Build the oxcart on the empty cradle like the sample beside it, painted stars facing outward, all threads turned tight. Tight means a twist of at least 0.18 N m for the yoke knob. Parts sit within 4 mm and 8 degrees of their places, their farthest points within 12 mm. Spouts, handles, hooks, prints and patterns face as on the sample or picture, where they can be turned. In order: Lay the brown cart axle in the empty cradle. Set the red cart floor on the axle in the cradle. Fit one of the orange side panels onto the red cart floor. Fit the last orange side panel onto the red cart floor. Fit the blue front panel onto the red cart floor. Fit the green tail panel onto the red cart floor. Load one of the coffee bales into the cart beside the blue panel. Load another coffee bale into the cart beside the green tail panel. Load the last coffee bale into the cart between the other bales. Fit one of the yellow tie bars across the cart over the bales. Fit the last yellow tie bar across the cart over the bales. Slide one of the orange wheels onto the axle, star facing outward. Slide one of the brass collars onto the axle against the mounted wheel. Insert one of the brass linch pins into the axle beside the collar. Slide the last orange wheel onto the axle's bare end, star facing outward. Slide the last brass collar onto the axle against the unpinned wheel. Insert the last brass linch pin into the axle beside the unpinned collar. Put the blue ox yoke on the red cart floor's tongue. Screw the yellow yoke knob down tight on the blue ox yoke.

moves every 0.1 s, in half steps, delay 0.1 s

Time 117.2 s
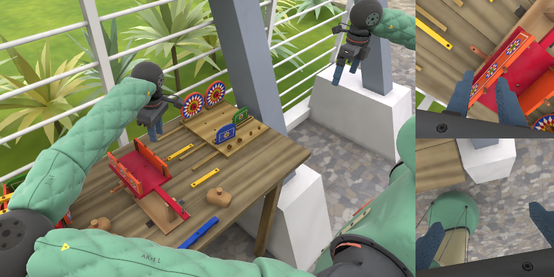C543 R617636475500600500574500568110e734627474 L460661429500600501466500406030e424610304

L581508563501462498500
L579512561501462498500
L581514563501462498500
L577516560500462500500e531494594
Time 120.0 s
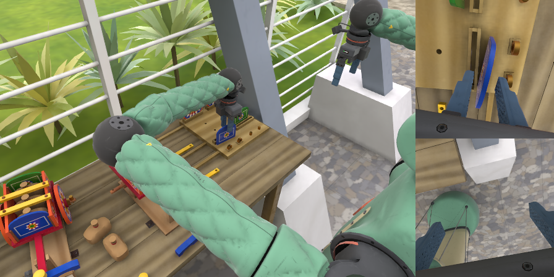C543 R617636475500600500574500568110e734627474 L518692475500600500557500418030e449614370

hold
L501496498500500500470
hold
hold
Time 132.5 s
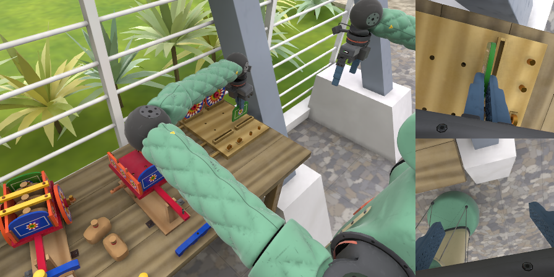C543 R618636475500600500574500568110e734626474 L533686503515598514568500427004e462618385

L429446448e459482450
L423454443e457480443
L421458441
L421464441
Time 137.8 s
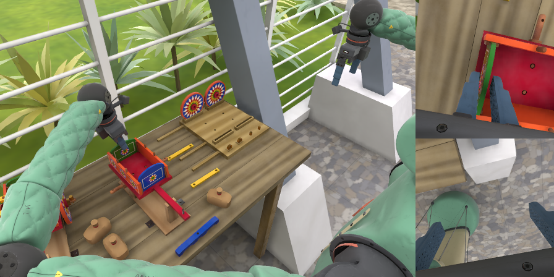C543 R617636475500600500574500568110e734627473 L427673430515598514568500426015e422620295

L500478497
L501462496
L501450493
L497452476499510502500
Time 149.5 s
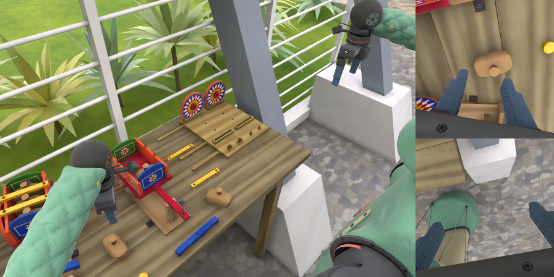C543 R617636475500600500574500568110e734627474 L432678364500600500533500406044e431626239

L487552466500482500500
L494532485499492502500
L500516494
hold
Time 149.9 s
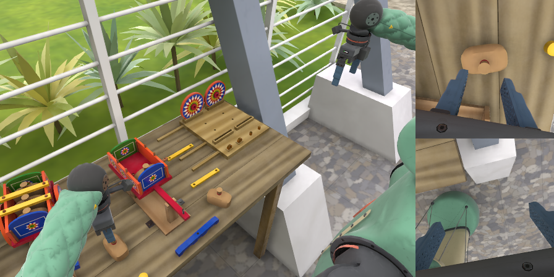C543 R617636475500600500574500568110e734627474 L430689358500600500544500410044e434631232

L501498498
hold
hold
L501506498
L501516498
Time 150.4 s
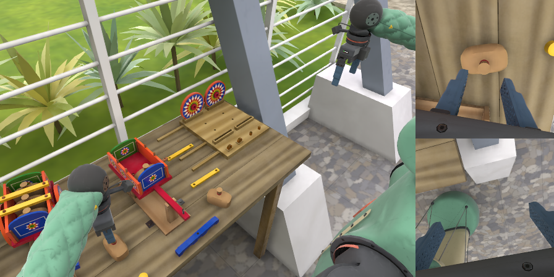C543 R617636475500600500574500568110e734627474 L430689358500600500544500410044e434631232

L501528498
L501538498e495502512
L501540498
L501534498
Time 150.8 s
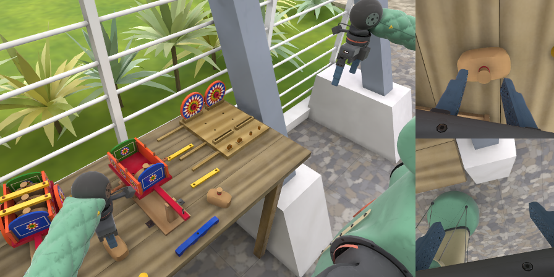C543 R617636475500600500574500568110e734627474 L430697358500600500544500410044e433632233

L501522498
L500506500
hold
L501498498500500500460
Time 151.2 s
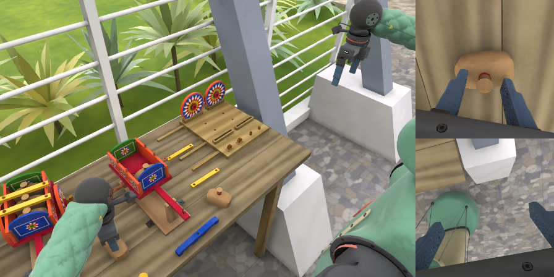C543 R617636475500600500574500568110e734627474 L430701358500600500544500410044e433633233

L501498498500500500460
L501498498500500500460
L501496498500500500460
L501496498500500500480
hold
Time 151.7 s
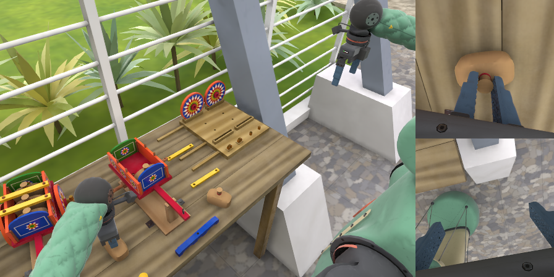C543 R617636475500600500574500568110e734627474 L430701358500600500544500410018e433633233

hold
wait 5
L501484498
L503468500
L502440501
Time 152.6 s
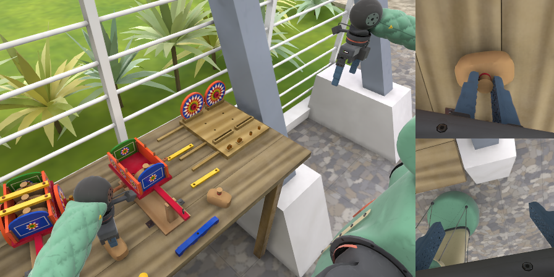C543 R617636475500600500574500568110e734627474 L430699358500600500544500410018e433633233

L500414506500496500500
L503400518500486500500e490470521
L504402532500478500500e485464537
L503402549500468500500
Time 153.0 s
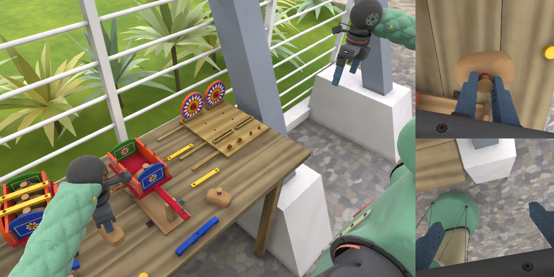C543 R617636475500600500574500568110e734627474 L430681361500600500550500413018e433629234

L504412564500458500500
L505422575500450500500
L505430580500444500500
L506438586502442501500e480456595
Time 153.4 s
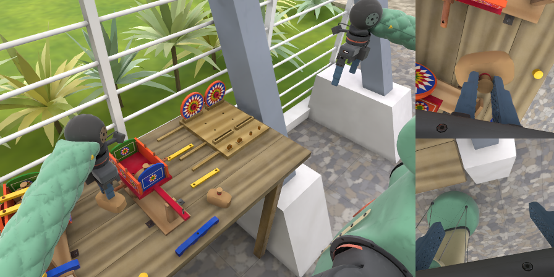C543 R617636475500600500574500568110e734627474 L431663376501600500576499435018e428621248

L506448589502440501500e484454599
L507456595502436501500
L506466592500438500500
L505472590500438500500
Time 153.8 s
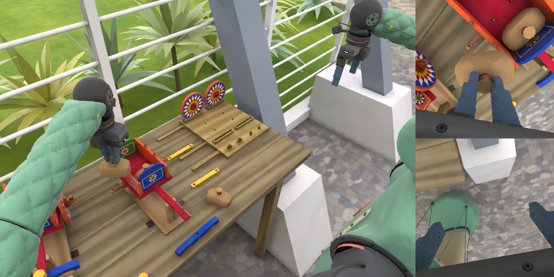C543 R617636475500600500574500568110e734627474 L432653397500600500597500476018e425612269

L504478592502436501500
L503488589502438501500e502474596
L504496582502444501500e505480590
L503504558502460501500e504492566
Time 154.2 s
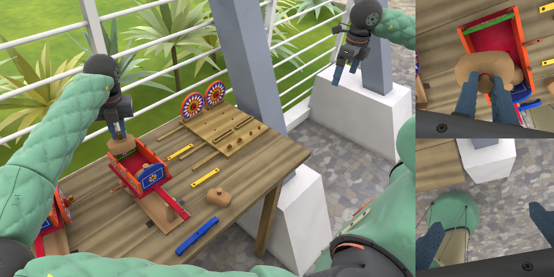C543 R617636475500600500574500568110e734627473 L432649418500600499597500524018e424605289

L501512530500476500500
L499508507
L500500497
hold
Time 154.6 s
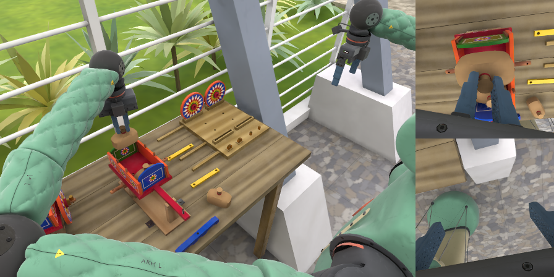C543 R617636475500600500574500568110e734627474 L433652424500600499592500538018e425604298

L501496498
L501498498
L503508497
L502518494
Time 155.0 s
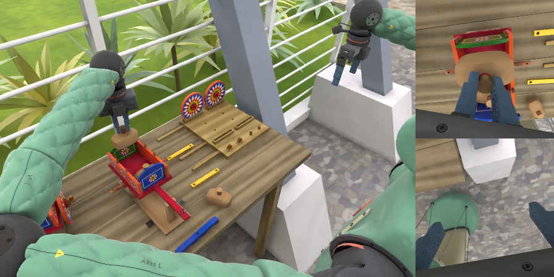C543 R618636475500600500574500568110e735627473 L433652424500600499592500538018e425604298

L501536496
L500552497
L500560497
L500562497e495524509
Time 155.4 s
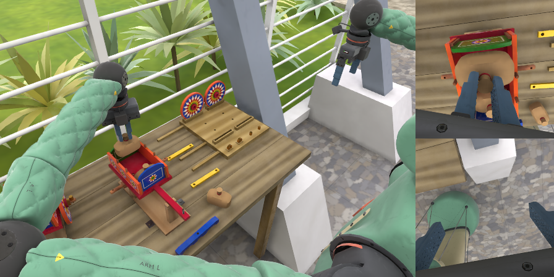C543 R617636475500600500574500568110e734627474 L433661424500600499592500538018e424608298

L500550497
L503540497
L503530497
L500518497
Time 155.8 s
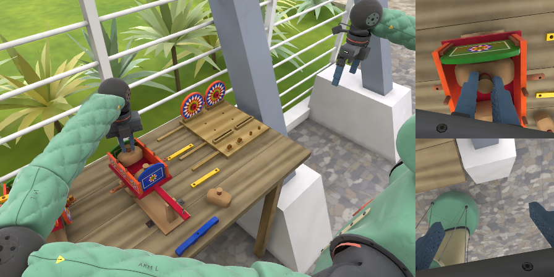C543 R618636475500600500574500568110e735627473 L434673424500600499592500538018e423612298

L498508499
L500500497
hold
L500498497
hold
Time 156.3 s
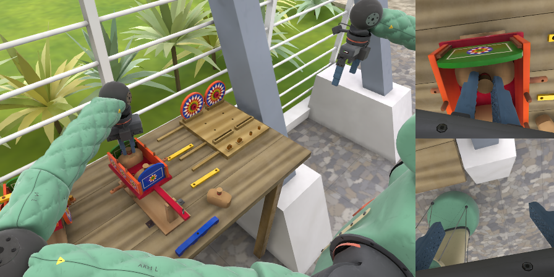C543 R618636475500600500574500568110e735627473 L433675424500600500592500538018e423613298

hold
L500498497502500501512
hold
hold
hold
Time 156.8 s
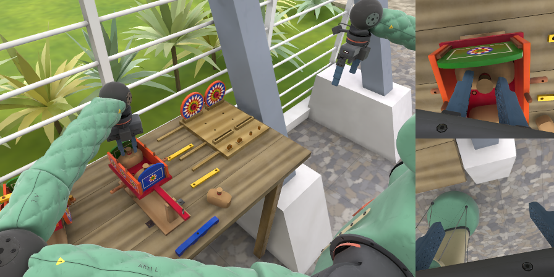C543 R617636475500600500574500568110e734627473 L433675424500600500592500538030e423614298

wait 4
L498498496
hold
hold
hold
L500488497
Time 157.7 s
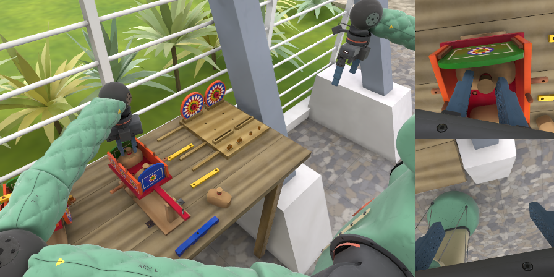C543 R618636475500600500574500568110e734627473 L433675424500600500592500538030e423614298

L500476497
L500458497
L505442497
L523442491500506500500
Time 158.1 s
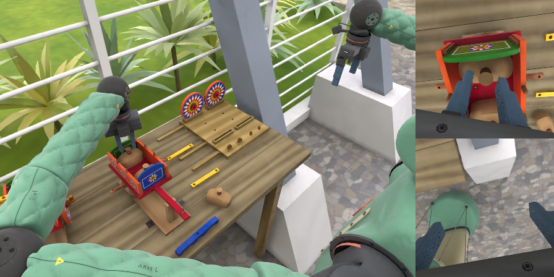C543 R617636475500600500574500568110e735627473 L433668424500600500592500538030e423612297

L545454483500514500500e505480504
L570472476500522500500e503486500
L589488473500526500514e502494501
L597504469498528499500e500500506
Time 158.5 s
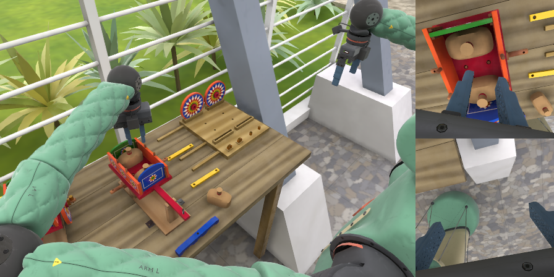C543 R618636475500600500574500568110e735627473 L445660421499600500596501526030e424607296

L598512470498530499500e499504507
L598518470501530498500e498510509
L594522469501528498500e498512514
L595526468498530499500e499508520
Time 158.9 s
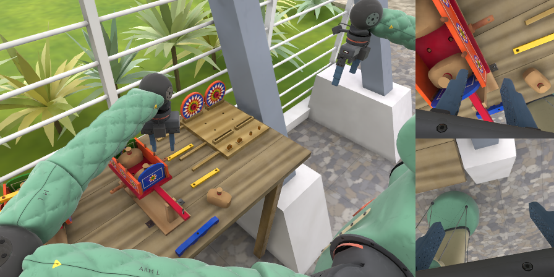C543 R618636475500600500574500568110e734627474 L467664415499600500600501504044e424607295

L593530471498528499500e499508526
L593534474501528498500e500512531
L591538472501528498500e500514534
L587542471500526500500
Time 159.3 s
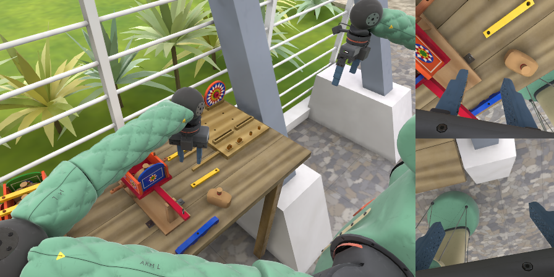C543 R618636475500600500574500568110e734627474 L488671409500600501598501482044e424609299

L586548473498524499500
L575554477498522499500
L558556481501518498500
L537546487501512498500e500524528
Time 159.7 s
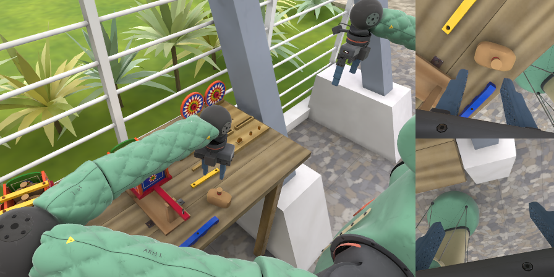C543 R618636475500600500574500568110e734627474 L505683404499600500594500465044e424612308

L515532492e502516520
L504516495
hold
hold
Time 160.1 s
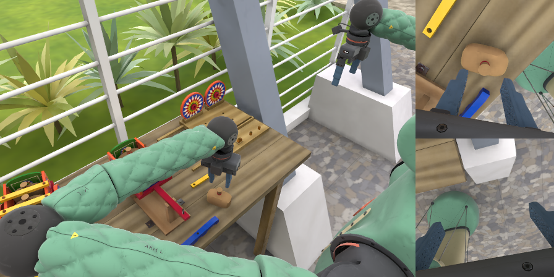C543 R617636475500600500574500568110e734627474 L508689403500600500592500462044e424616311

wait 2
L500506497
L500516497
L500528497500502500500
L500538497
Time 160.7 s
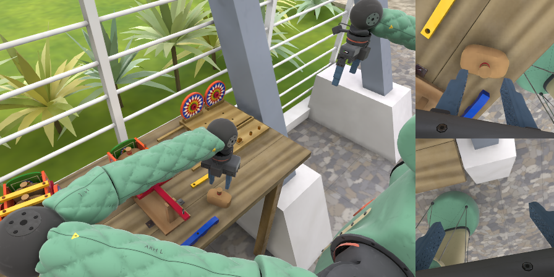C543 R618636475500600500574500568110e734627474 L508692403500600500592500461044e424617311

L500542497
L500538497
L500522497
hold
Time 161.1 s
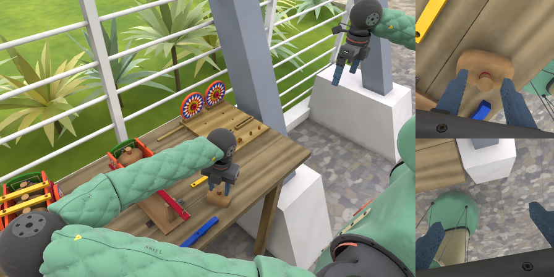C543 R617636475500600500574500568110e734627474 L508701403500600500592500461044e423623313

L501498498e500496506
L501498498500500500460
L500498497500500500460
L500498497500500500460
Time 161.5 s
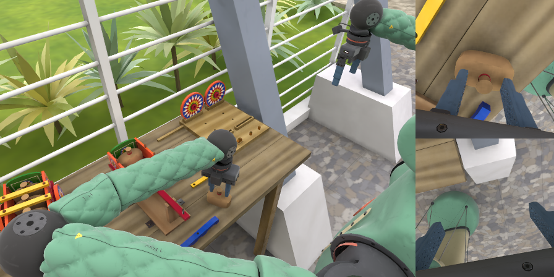C543 R618636475500600500574500568110e734627474 L508701403500600500592500461042e423622313

L500496497500500500469
hold
hold
L500498497
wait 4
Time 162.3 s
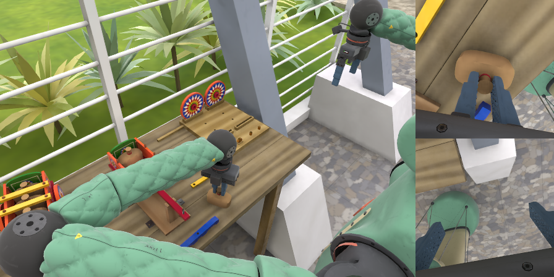C543 R618636475500600500574500568110e734627474 L508701403500600500592500461018e423622313

hold
L500484497
L500468497
L497442497
L493420499500496500500
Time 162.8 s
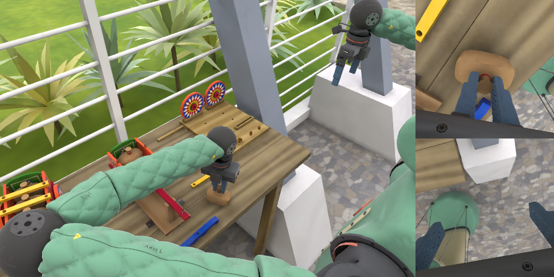C543 R617636475500600500574500568110e734627474 L508696403500600500592500461018e423621312

L483408501500490500500e504454483
L472404502500486500500e505452475
L456406505500480500500e503458466
L447414507500474500500e503464466
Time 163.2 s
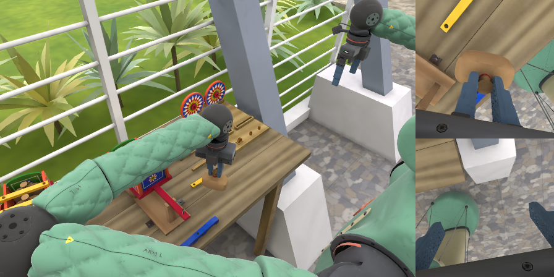C543 R618636475500600500574500568110e734627474 L503677404500600500595500469018e424611307

L440422509500470500500
L434430510502466501500
L431442510500464500500
L431450510500466500500
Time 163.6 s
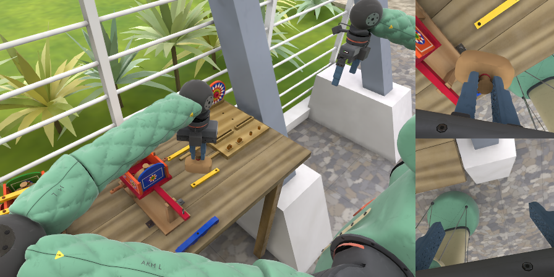C543 R617636475500600500574500568110e734627474 L490661406500600500600500492018e425604298

L431460510499466502500
L431466510500466503500e502490488
L428470510502464501500e502492488
L430474509500466500500e501496493
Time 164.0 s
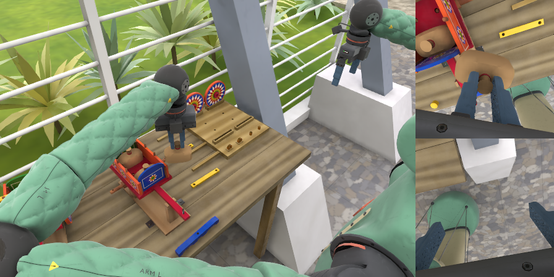C543 R617636475500600500574500568110e734627474 L474653409500600500598500519018e425602293

L428480510500466500500e501496496
L428482510502464501500
L431486510502464501500
L433492509500466500500
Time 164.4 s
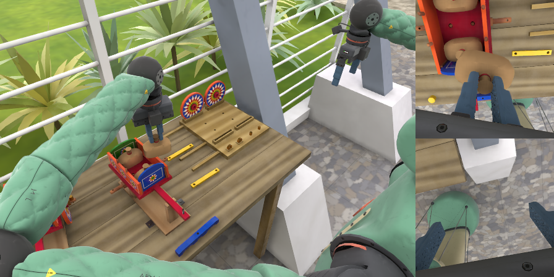C543 R617636475500600500574500568110e734627474 L459649412500600500590500544018e426601290

L430500509500466500500
L434506510500468500500
L452510507500476500500
L473512504502486501500
